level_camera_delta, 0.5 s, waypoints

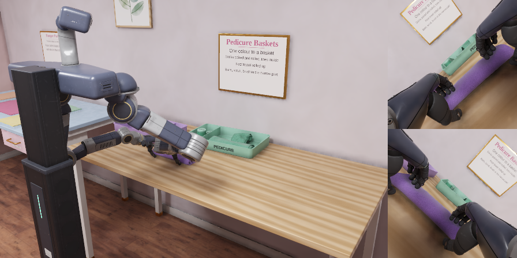R -77 721 1649, 23 91 35, 41 -42 81, 44, tips 15 17 124, 21 77 126, 4 76 125, -13 77 122, -28 79 109. L -205 722 1749, 28 91 31, -68 42 -60, 44, tips 15 -17 125, 21 -76 126, 4 -77 125, -12 -77 122, -27 -79 109. Base. Camera 751, -1 32 95, 100 2 0

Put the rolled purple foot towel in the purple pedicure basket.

R501503501500500500499t500500500i500498499m500499500l500500500 L501503501500500500499t500500500i500500500m500500500l500500500 B500500500
